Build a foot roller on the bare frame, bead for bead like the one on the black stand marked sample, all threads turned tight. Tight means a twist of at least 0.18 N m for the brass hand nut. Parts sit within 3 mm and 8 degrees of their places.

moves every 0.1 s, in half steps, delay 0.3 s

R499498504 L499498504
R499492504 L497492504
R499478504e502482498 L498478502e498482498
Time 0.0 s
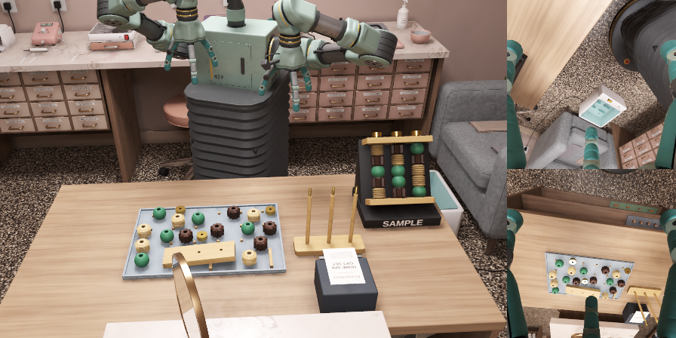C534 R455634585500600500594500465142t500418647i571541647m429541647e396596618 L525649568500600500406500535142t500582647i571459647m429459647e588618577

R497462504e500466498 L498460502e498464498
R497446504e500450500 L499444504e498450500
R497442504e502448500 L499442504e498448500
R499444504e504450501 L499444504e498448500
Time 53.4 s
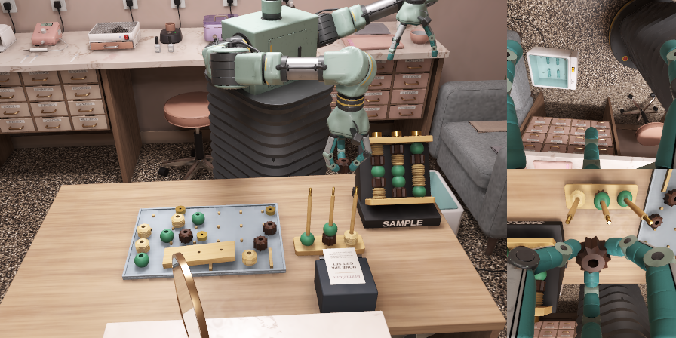C534 R554657486500600501412499548029t500479646i521512646m480511646e488605513 L622634614500600500421500439142t500582647i571459647m429459647e648603673

hold
hold
hold
hold
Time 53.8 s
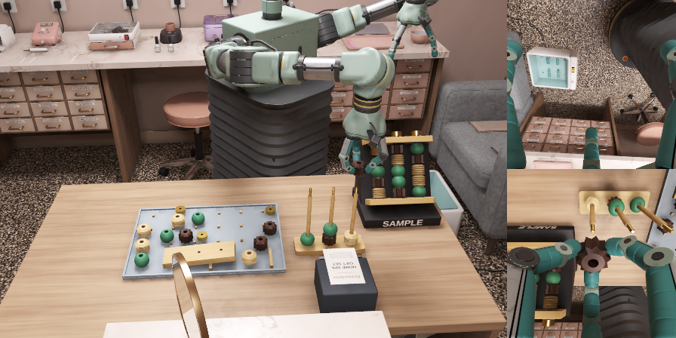C534 R560657484500600500412500548029t500479646i521512646m480511646e496605514 L622634614500600500421500439142t500582647i571459647m429459647e648603673

R496500499
hold
R496498501
hold
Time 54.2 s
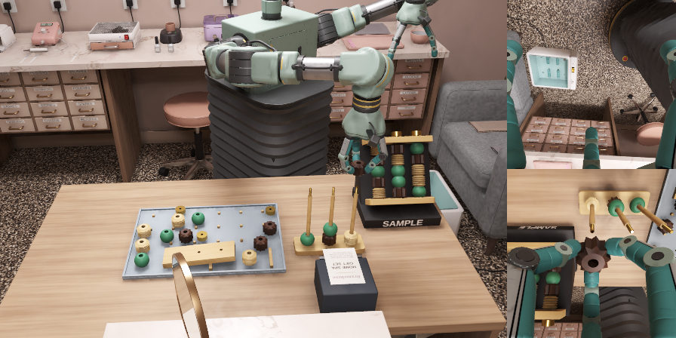C534 R560657484500600500412500548029t500479646i521512646m480511646e496605514 L622634614500600500421500439142t500582647i571459647m429459647e648603673

hold
R499520496
R499542492t500515493i480487489m521490489
R499554492502502500500
R498548498
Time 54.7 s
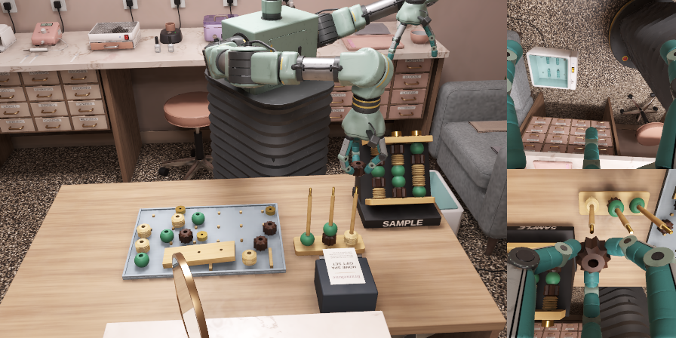C534 R560657484500600500412500548029t500479646i521512646m480511646e496605514 L622634614500600500421500439142t500582647i571459647m429459647e648603673

R498542502t500513494i483489490m518491491
R497542504t500510496i485491493m515493493
R498546502
R498556502t500511495i485490492m516493492
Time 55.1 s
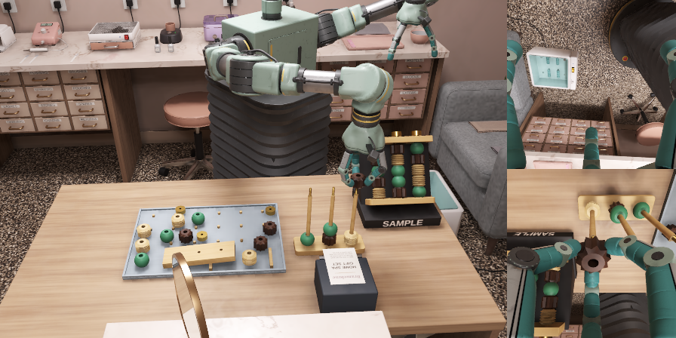C534 R560666482500600501413499549029t500479646i521512646m481512646e496610513 L622634614500600500421500439142t500582647i571459647m429459647e648603673

R498568502
R498576502
R498576502
R496566501t500513495i482490491m516491492
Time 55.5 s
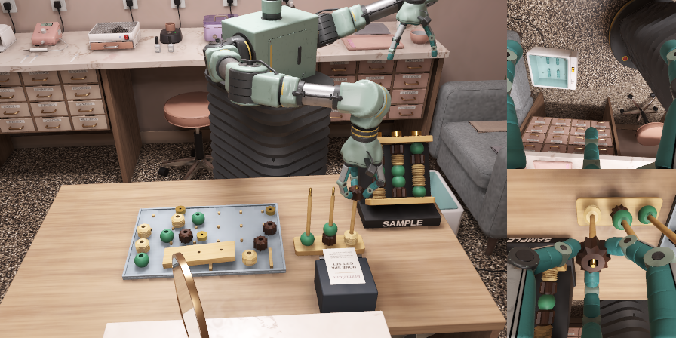C534 R560676482500600501413500549030t500478646i521512646m481512646e495616511 L622634614500600500421500439142t500582647i571459647m429459647e648603673

R496540501m517491492
Ri481490491
R498500502t500513494i482490491
hold
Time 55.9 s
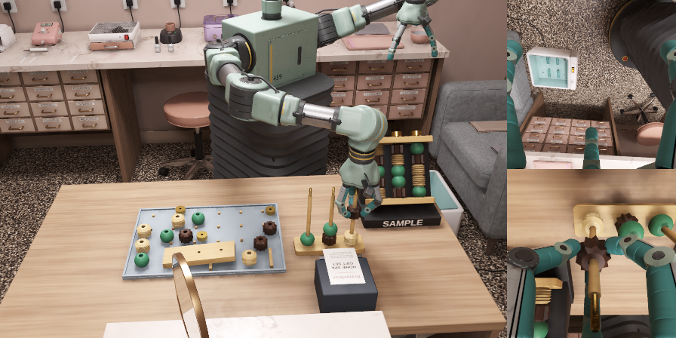C534 R560690482500600501413499549030t500478646i522511646m481512646e495625510 L622634614500600500421500439142t500582647i571459647m429459647e648603673

hold
R498496502t500506498i491495497m508496497
R498494502t500499500i500499500m501500500
R498492502t500498500i501501500m499501500
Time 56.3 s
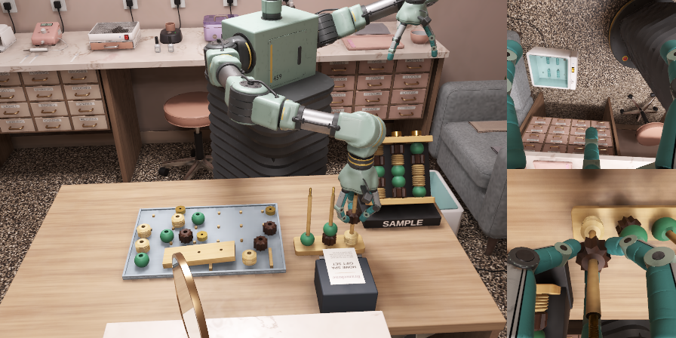C534 R560692483500600501413500549030t500479646i522512646m481512646e495626510 L622634614500600500421500439142t500582647i571459647m429459647e648603673

R498492502t500498500i502501500m498501500
R498490502t500497500i503502500m497502500
R498482502t500494500i505503500m495503500
R498458502t500494500i503502500m495502500
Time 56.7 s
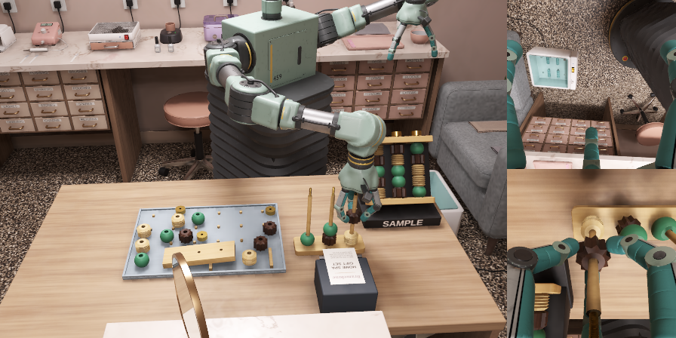C534 R560692483500600501413500549034t500476646i523513647m479513647e495626510 L622634614500600500421500439142t500582647i571459647m429459647e648603673

R498432502i501501500
R498404502
R496390501
R490382501
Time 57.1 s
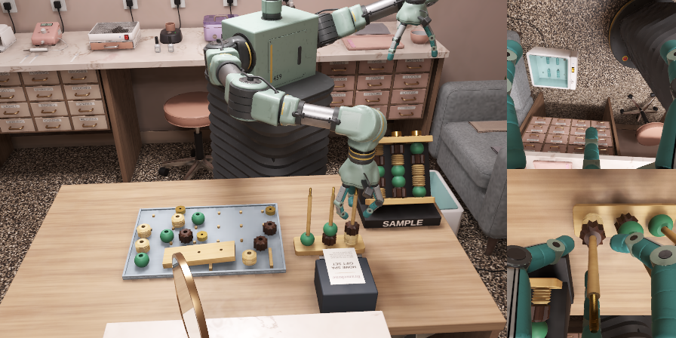C534 R560687482500600501413500549044t500470647i527515647m474515647e495624510 L622634614500600500421500439142t500582647i571459647m429459647e648603673

R480388499500498500500
R450408493500496500500
R419434485500494500500
R396466480500494500500
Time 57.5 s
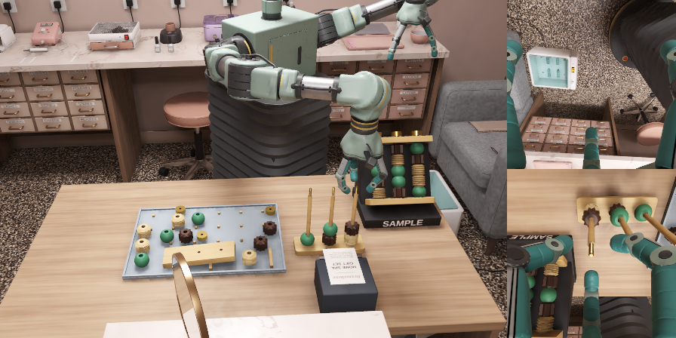C534 R559666482500600500413500549046t500469647i527515647m473515647e495612512 L622634614500600500421500439142t500582647i571459647m429459647e648603673

R386492479500494500500
R384514479500494502500
R386526479500494500500
R391540482502494500500
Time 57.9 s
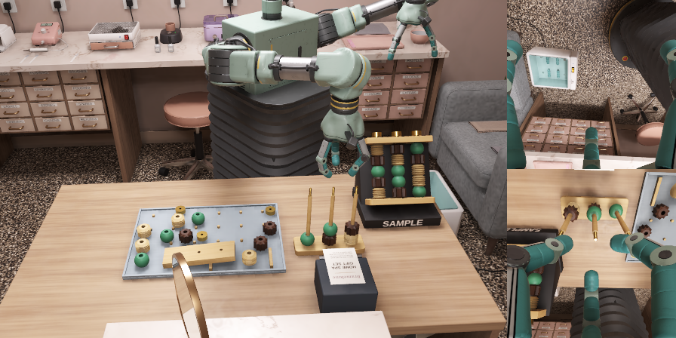C534 R544656479500600500411500546046t500469647i527515647m473515647e484604513 L622634614500600500421500439142t500582647i571459647m429459647e648603673

R395548482502494500500
R399558483500494502500
R405566483500494502500
R413574484500494500500
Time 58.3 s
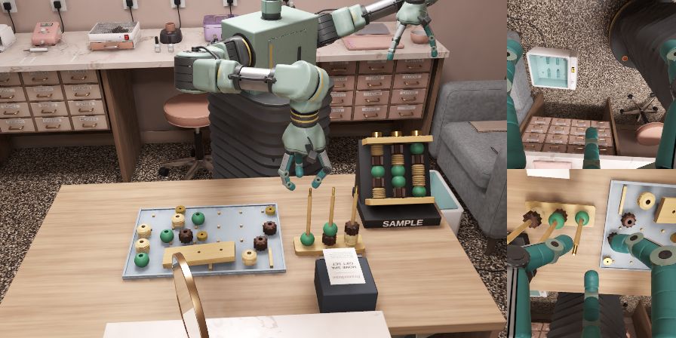C534 R523662475500600500409500542046t500469647i527515647m473515647e465607512 L622634614500600500421500439142t500582647i571459647m429459647e648603673

R421582486500494500500
R429590489500494500500
R439596490500494500500
R454592494
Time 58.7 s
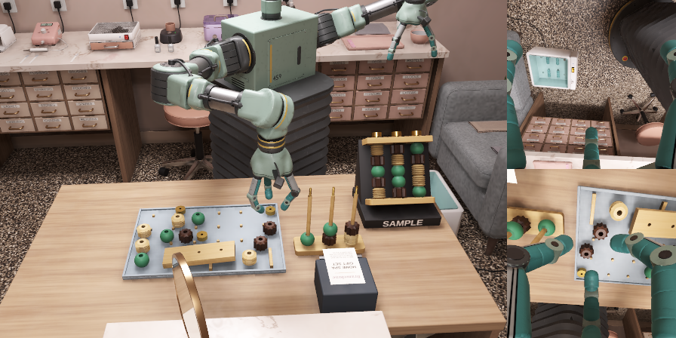C534 R506675471500600501408500538046t500469647i527515647m473515647e450614513 L622634614500600500421500439142t500582647i571459647m429459647e648603673

R468580496498496500500
R482550500
hold
hold
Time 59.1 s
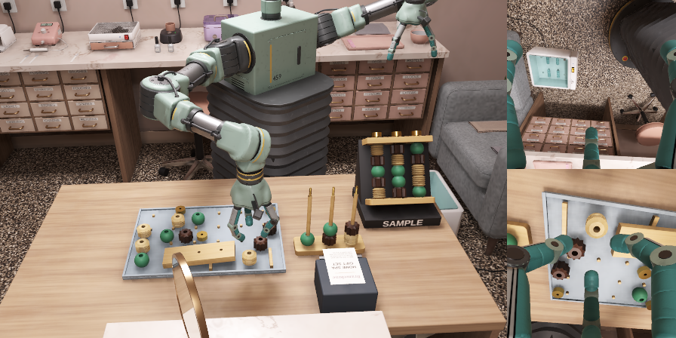C534 R495693469500600501406500535046t500469647i527515647m473515647e442624514 L622634614500600500421500439142t500582647i571459647m429459647e648603673

hold
hold
hold
hold
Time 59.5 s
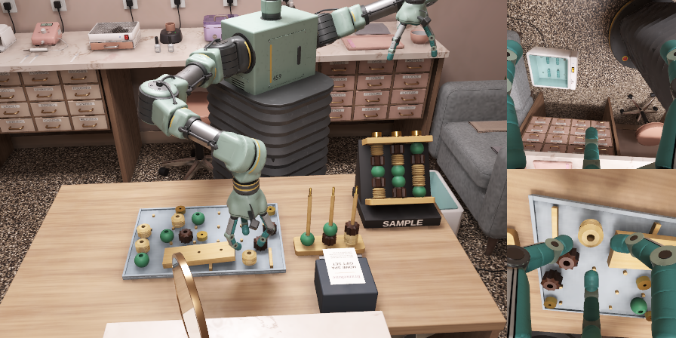C534 R493698469500600500406500534046t500469647i527515647m473515647e441627515 L622634614500600500421500439142t500582647i571459647m429459647e648603673

R501496504
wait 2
R500496502
hold
R500500502
R500514500
R500532500
R500544500
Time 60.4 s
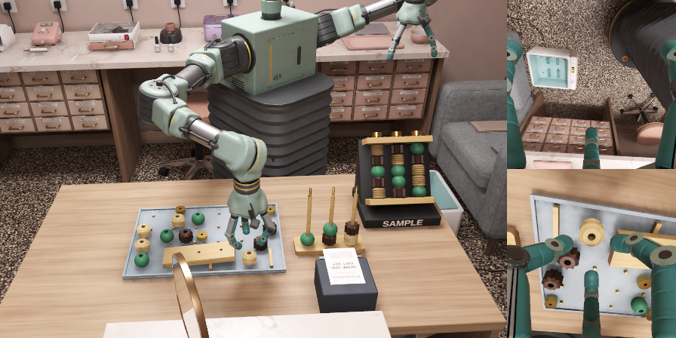C534 R494698469500600500406500534046t500469647i527515647m473515647e441627515 L622634614500600500421500439142t500582647i571459647m429459647e648603673

R500546500
R500542502
R497536504
R499522504500500500500
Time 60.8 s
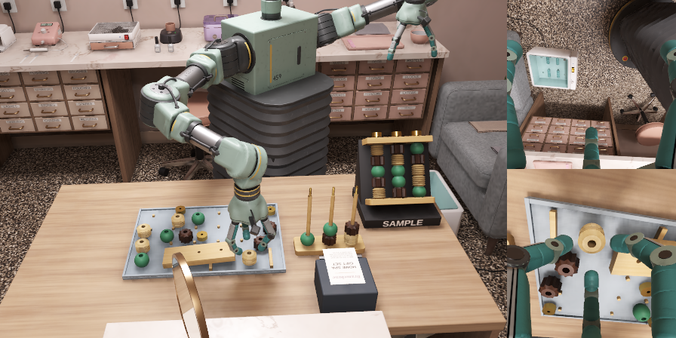C534 R494703469500600500406500534046t500469647i527515647m473515647e442629514 L622634614500600500421500439142t500582647i571459647m429459647e648603673

hold
hold
R500496502
hold
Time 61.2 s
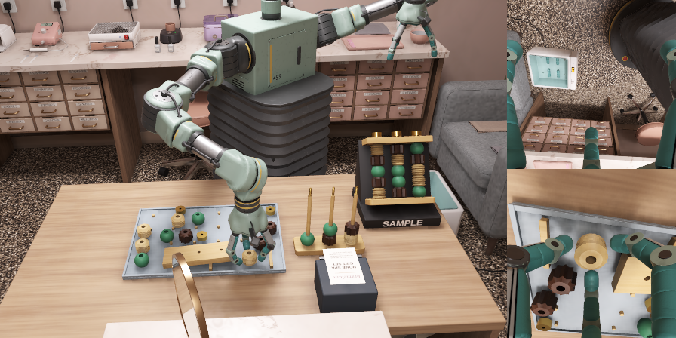C534 R494711469500600500406500534046t500469647i527515647m473515647e442632514 L622634614500600500421500439142t500582647i571459647m429459647e648603673

Rt500505500i495498500m505497500
R500498502
Rt500505500i495497500m505497500
Rt500505500i495497500m505497500
Rt500505500i496497500
Rt500507497i491494496m509495496
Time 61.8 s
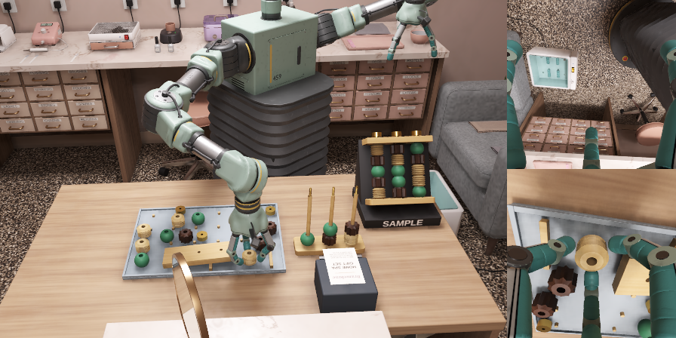C534 R494711469500600500406500534038t500473647i524514647m476514647e443632514 L622634614500600500421500439142t500582647i571459647m429459647e648603673

Rt500515493i480488489m519489489
R498492502t500518490i476486485m524486485
R498474502t500517492i478487487m521488488
R500444502t500512495i483490491m516491492
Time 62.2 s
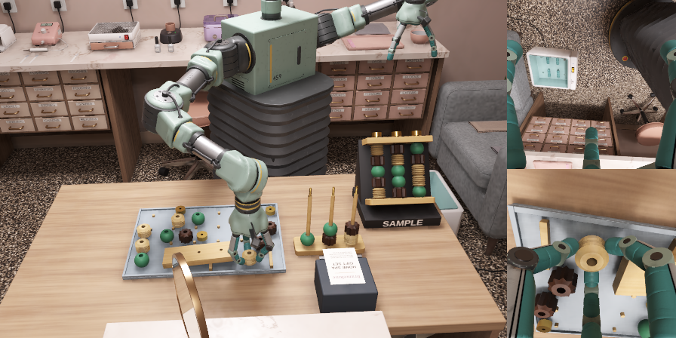C534 R494711469500600500406500534031t500477647i521512647m480512647e443632514 L622634614500600500421500439142t500582647i571459647m429459647e648603673

R507418505500502500500t500514494i481489490m518490491
R521398511500504500500i480488489m518490490
R534392517500506500500
R548392520500508500500
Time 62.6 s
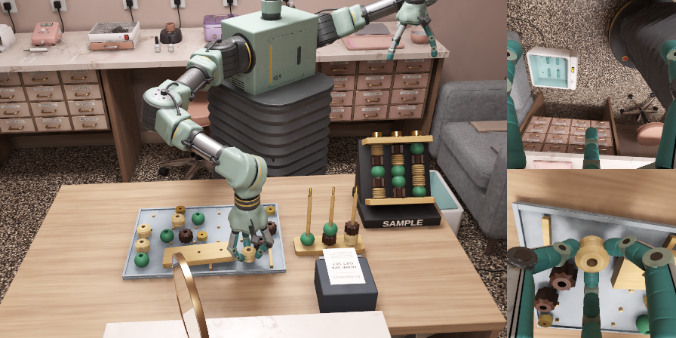C534 R494707469500600500406500534029t500477646i520512646m481511646e442631514 L622634614500600500421500439142t500582647i571459647m429459647e648603673

R557398524500508500500t500517492i478487487m521488488
R563402527500508500500t500514493i481489489m518490490
R567404529500510500500t500514494
R571408530500510500500
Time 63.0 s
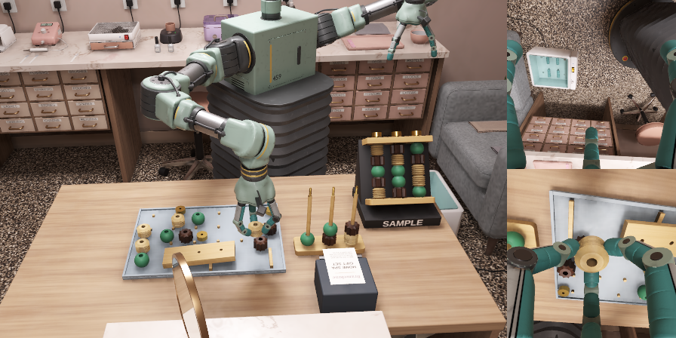C534 R499688471500600500407500538029t500477646i520512646m481511646e443622514 L622634614500600500421500439142t500582647i571459647m429459647e648603673

R576414532502510500500t500515494i480488489m519489490
R582422535502508500500
R584438535500508500500
R578460533500506500500
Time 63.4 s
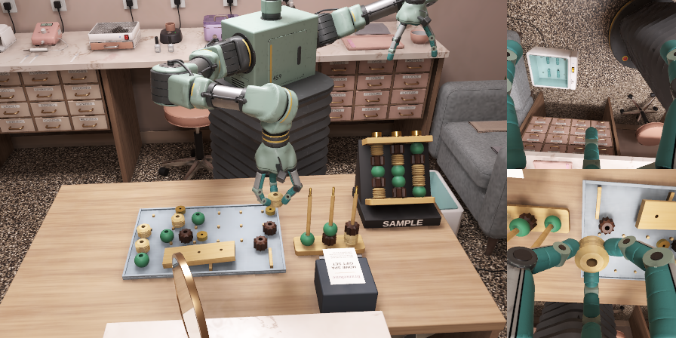C534 R512670476500600500410500543029t500477646i520512646m481511646e451613513 L622634614500600500421500439142t500582647i571459647m429459647e648603673

R559482526
R528494514
Rt500515493m518490490
R498496502
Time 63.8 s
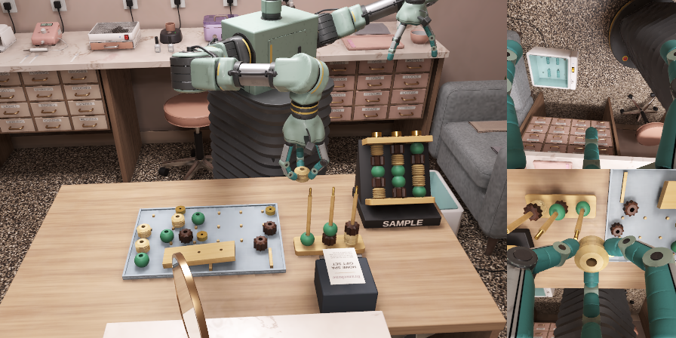C534 R528658482500600500412500548029t500477646i520511646m481510646e464606512 L622634614500600500421500439142t500582647i571459647m429459647e648603673

hold
R498500502
R498522498
R499542494
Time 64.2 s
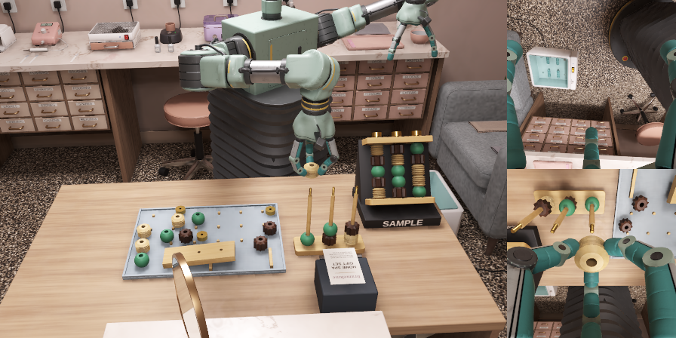C534 R532657483500600501412500548029t500477646i520511646m481511646e467606512 L622634614500600500421500439142t500582647i571459647m429459647e648603673

R499550494
R498546498
R498542500498500500500
R496542501
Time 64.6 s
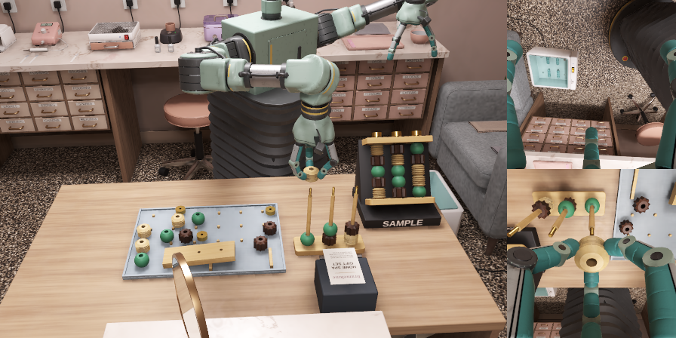C534 R532661483500600501412500548029t500477646i520511646m481511646e467608511 L622634614500600500421500439142t500582647i571459647m429459647e648603673

R498548502
R498556502
R500568502
R498576502
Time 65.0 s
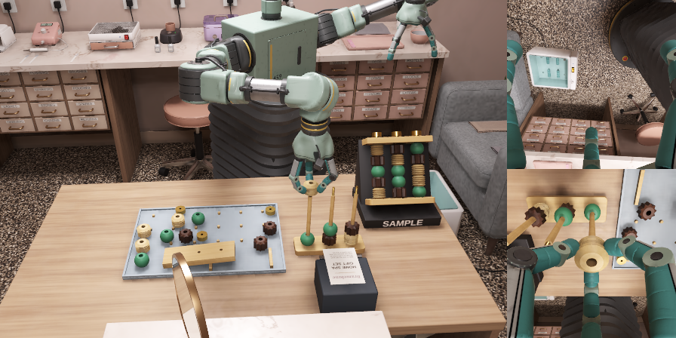C534 R532670482500600500412500548029t500477646i520511646m481511646e467613510 L622634614500600500421500439142t500582647i571459647m429459647e648603673

R498576502
R498564502
R500538502
R498514502
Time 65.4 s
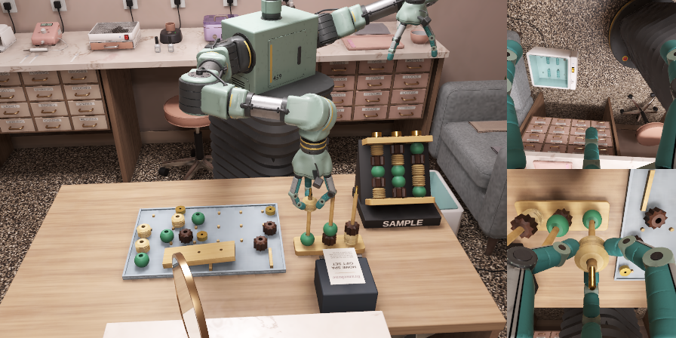C534 R532683482500600500412500548029t500477646i520511646m481511646e466620509 L622634614500600500421500439142t500582647i571459647m429459647e648603673

hold
hold
hold
R500496502t500508497i489494495m510495496
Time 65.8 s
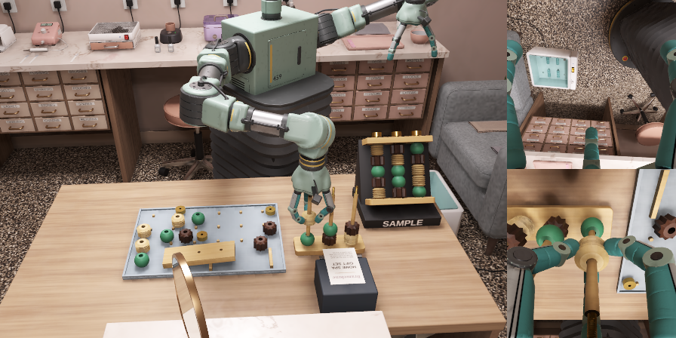C534 R532692482500600500412500548029t500477646i520511646m481511646e466625508 L622634614500600500421500439142t500582647i571459647m429459647e648603673

Rt500501500i499500500m501500500
R500494502t500498500i501501500m499501500
R498492502t500497500i502501500m498501500
R498488502t500496500i503501500m497501500
R498482502t500495500i504502500m495503500
R500458502m495503500
R500432502
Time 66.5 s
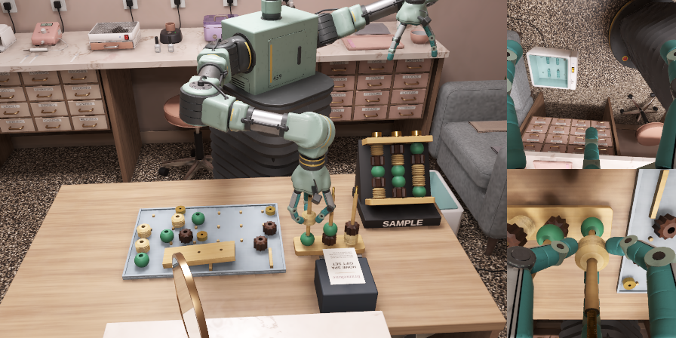C534 R532692482500600500412500548034t500475646i522513647m480512646e466625508 L622634614500600500421500439142t500582647i571459647m429459647e648603673

R500404502t500499500m498501500
R497390504i501501500
R493386505500498500500
R483398510500496500500
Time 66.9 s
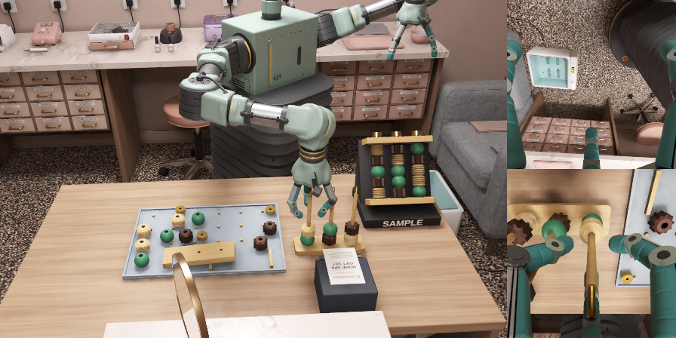C534 R532685482500600500412500548043t500470646i526515647m475515646e466621509 L622634614500600500421500439142t500582647i571459647m429459647e648603673

R453430518500492500500
R424466528500490502500
R402504535502486502500
R396526539502484500500
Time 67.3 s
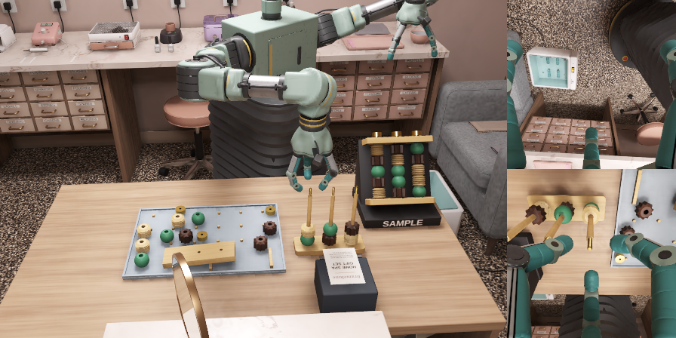C534 R531665483500600500412500547045t500469646i527515647m474515646e465610511 L622634614500600500421500439142t500582647i571459647m429459647e648603673

R396542539500482500500
R400548539500480500500
R402554539500480500500
R404556538502480500500
